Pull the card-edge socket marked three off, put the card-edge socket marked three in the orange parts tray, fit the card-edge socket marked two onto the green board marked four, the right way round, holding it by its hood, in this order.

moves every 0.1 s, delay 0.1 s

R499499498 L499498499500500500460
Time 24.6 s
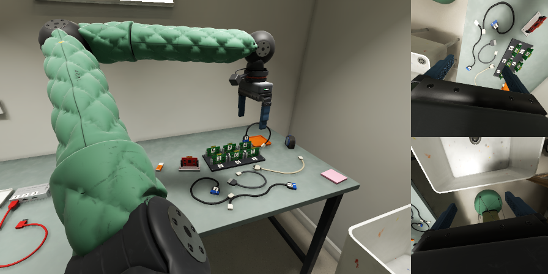C526 R633562288500600500539500408110e658525166 L535558398500600500461500592110e409500383 E568526

L500501505501500499460
R499498499 L500505514501500497460
L501510528502501495460
L502515540503501493460
L503518546503501492477
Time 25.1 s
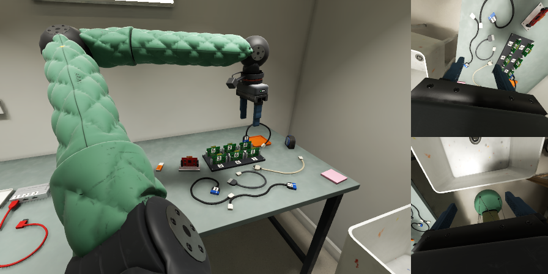C526 R633562288500600500539500408110e658525166 L536562407505600502462500593057e408503384 E568526

L503518547504501491500
L503518548504501491500
L503518548504501491500
L503518549504501491500
L503518549505501491500
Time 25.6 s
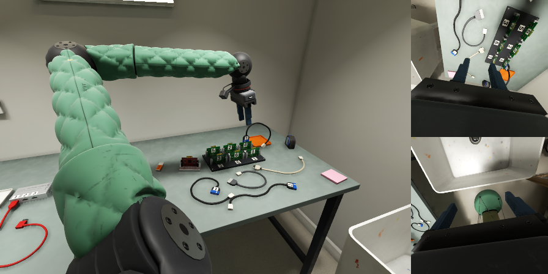C526 R633562288500600500539500408110e658525166 L538573433521598507464501593044e406512387 E568526

L503517548505501491500
L502517547504501491500
L502517547504501491500
L503517547504501491500
L503517547504501492500
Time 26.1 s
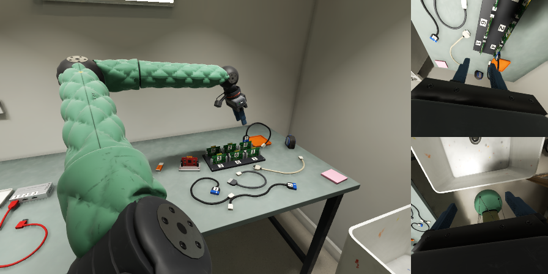C526 R633562288500600500539500408110e658525165 L539583458536592512466501594044e407521391 E568526

L504519548504501492500
L507522540504500493500
L512528528503500495500
L514528516501500497500
R500499498 L513521507
